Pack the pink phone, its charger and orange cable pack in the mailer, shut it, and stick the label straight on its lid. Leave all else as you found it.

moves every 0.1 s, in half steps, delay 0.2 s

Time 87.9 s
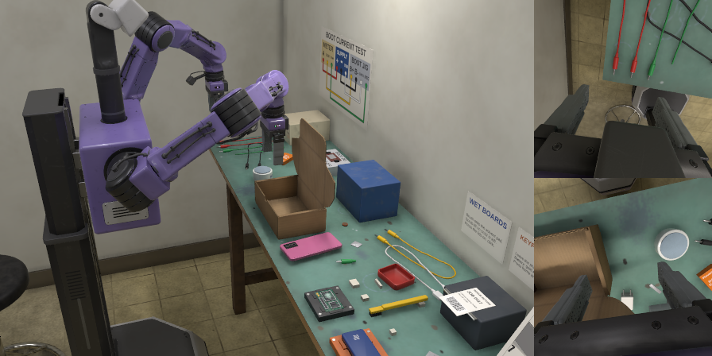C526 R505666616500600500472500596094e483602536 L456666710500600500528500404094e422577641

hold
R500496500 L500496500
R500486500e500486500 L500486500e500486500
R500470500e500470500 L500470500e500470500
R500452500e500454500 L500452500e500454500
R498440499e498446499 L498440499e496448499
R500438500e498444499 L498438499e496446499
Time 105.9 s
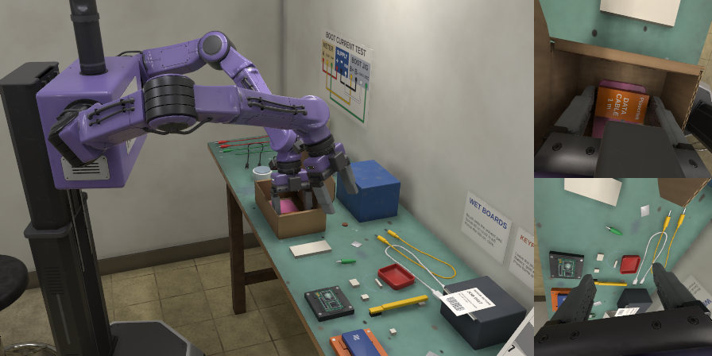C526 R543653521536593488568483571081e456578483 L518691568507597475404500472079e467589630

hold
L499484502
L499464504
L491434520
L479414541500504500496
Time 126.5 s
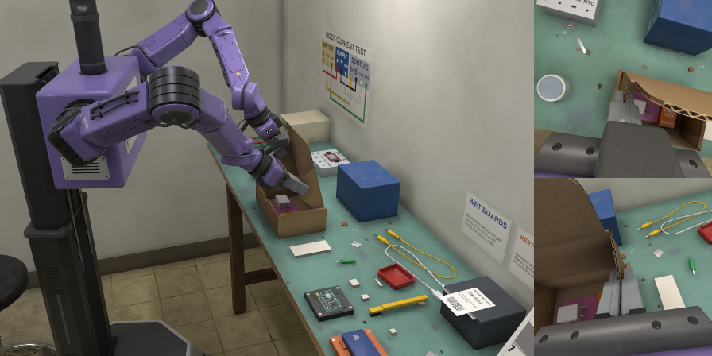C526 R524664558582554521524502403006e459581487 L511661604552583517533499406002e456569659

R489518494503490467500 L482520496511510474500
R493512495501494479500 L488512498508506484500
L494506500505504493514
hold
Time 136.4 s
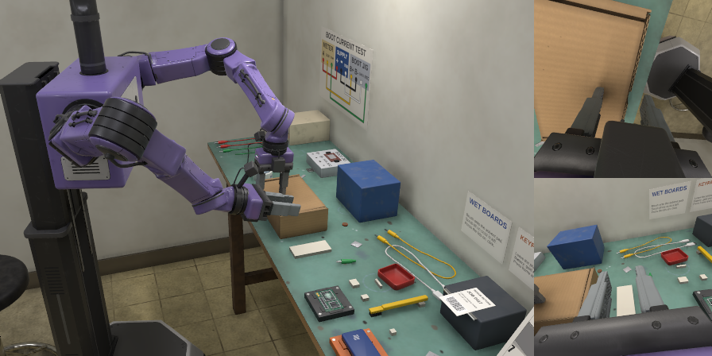C526 R517659529591529528530499405036e439582462 L503674577492600498405491471054e469596649

L483448594502500494500
L482470617503500492500
L481482625503500492500
L478488626503500492500e446492610
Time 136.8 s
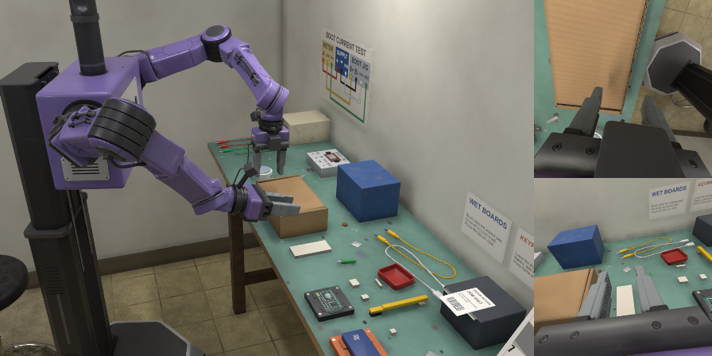C526 R517659529591529528530499405036e439582462 L501664590495600498404495471057e464588663

L478488626502500494500e440502608
L479488624504500495500e434504602
L482488617504500495500e431504592
L484492592504500495500e443508569
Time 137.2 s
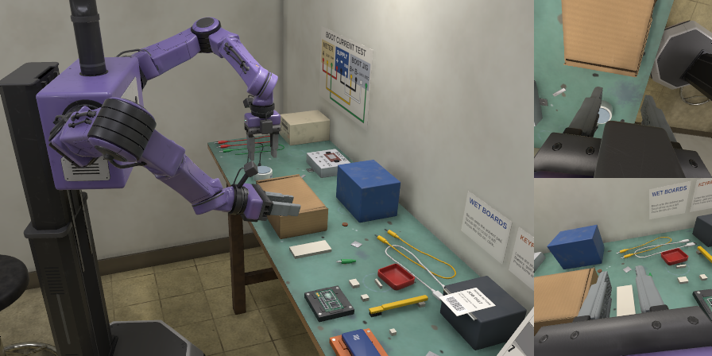C526 R517659529591529528530499405036e439583462 L497662610499600499404499471057e456587678

L487496566
L494498536
hold
hold
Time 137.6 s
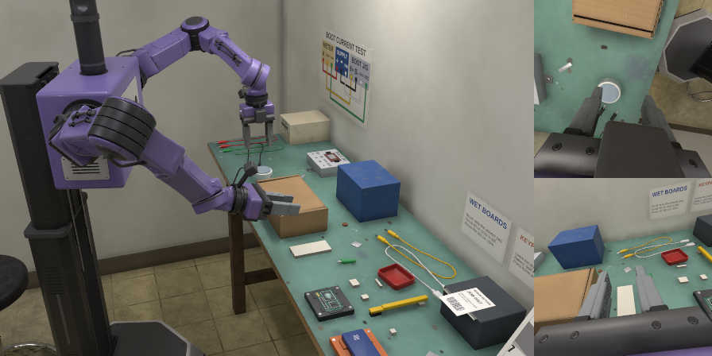C526 R516659529591529528530499405036e439582462 L494660626502600500404502471057e445589692

hold
hold
B504500500
B517500500
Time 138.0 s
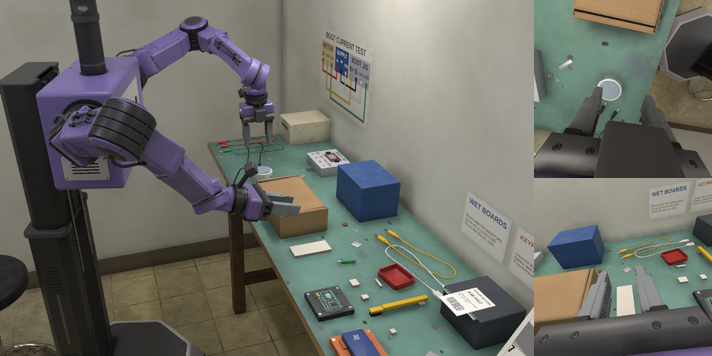C526 R517659529591529528530499405036e439582462 L494660626502600501404502471057e445589692

B531500500
L509506499500500500500 B539500501
B536500502
L502502501 B523500502
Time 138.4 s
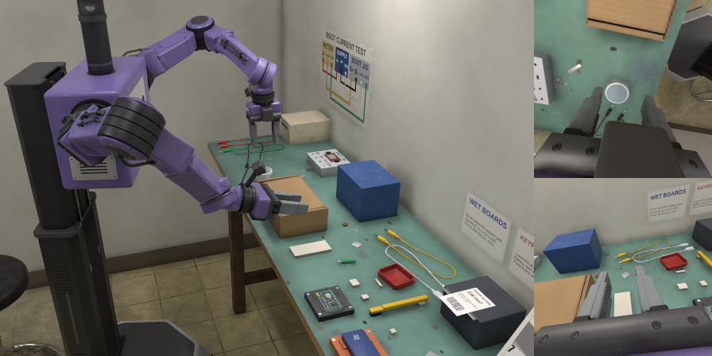C526 R524658528592529528529499404036e445582462 L502659625503600501404503472057e452589692

hold
hold
hold
hold
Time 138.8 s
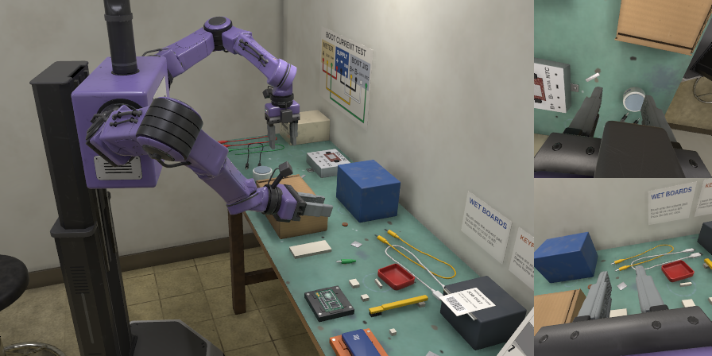C526 R535660529591530528530499405036e456582462 L512661626502600501404502471057e462589692

hold
hold
hold
hold
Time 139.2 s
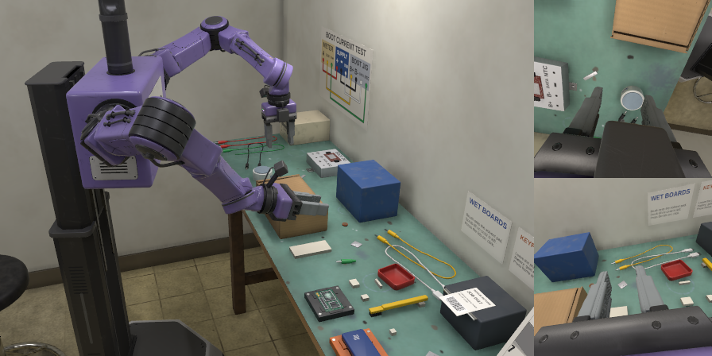C526 R534659529591529528530499405036e455582462 L512661626502600501404502471057e461589692

hold
hold
hold
R510504484492498497500
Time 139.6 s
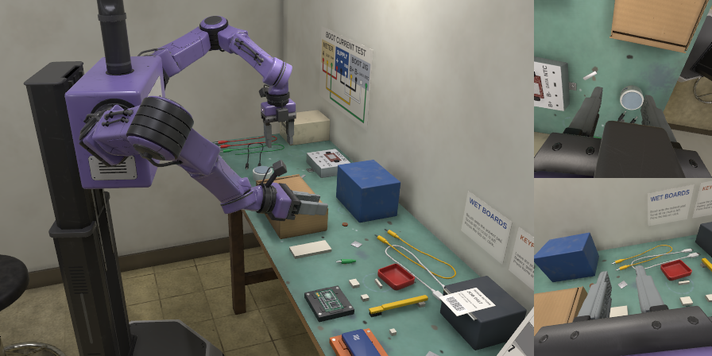C526 R533659529591529528530499404036e455582462 L511660626503600501404503472057e462589692

R522506468481494493500
R544514435464488489500
R565522408448484484500
R580528389437482480500
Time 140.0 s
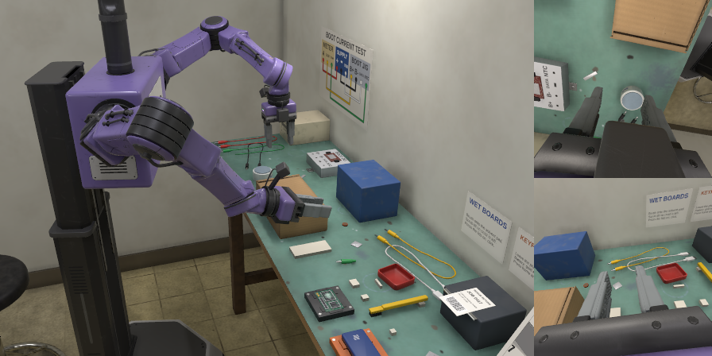C526 R535659526592529528532492405036e455582462 L511660626503600501404503472057e462589692

R585528380432480478500e514508507
R587528376428478476500
R585528375427478478500
R587530376428480476500
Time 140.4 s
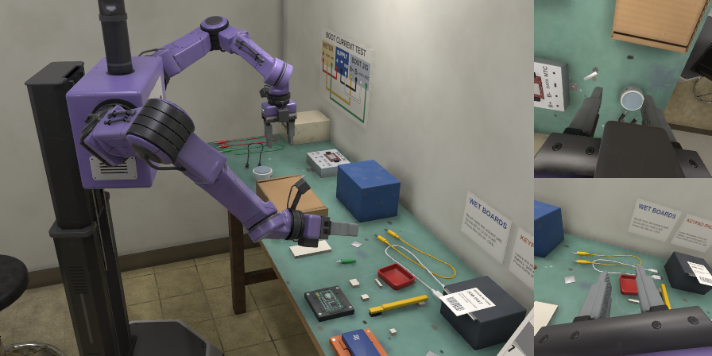C526 R551665504592528528539449423036e456584462 L511660626503600501404503472057e461589692

R588530374430480477500
R587530376430480477500
R587528376430480477500
R585528380430480477500
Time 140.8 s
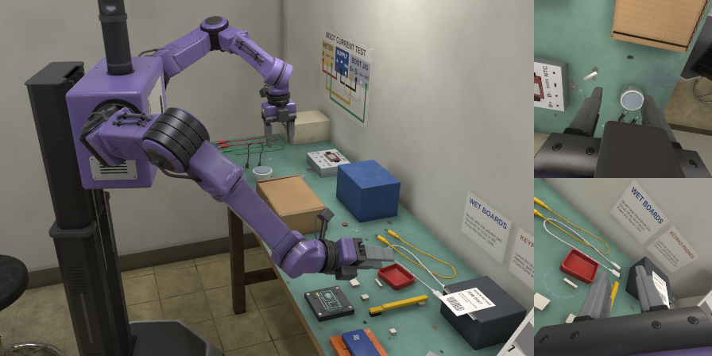C526 R565670484592527529538420454036e461588464 L511660626503600501404503471057e461589692

R580526389435482479500
R563520412448486484500
R544514442464490487500
R524506468481496493500
